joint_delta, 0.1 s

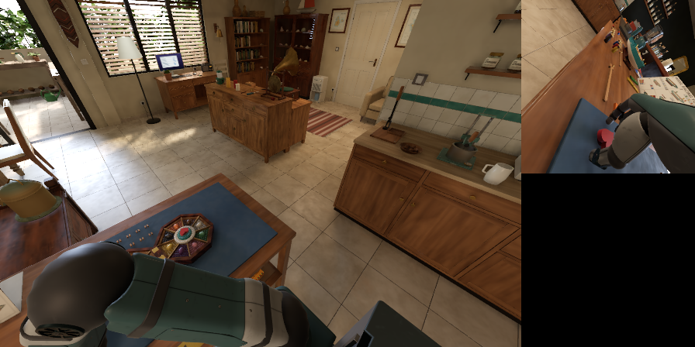R joints -50 42 115 -17 -24, 414 418 879, 24 -9 -97, 37 93 0, 33, tips 15 14 124, 16 80 125, 6 43 74. Torso joints 685. Base. Camera 2 113 1650, 57 -55 -61, -70 -72 0

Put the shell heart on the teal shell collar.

R500500500500500483t500513500i500488500m501500500
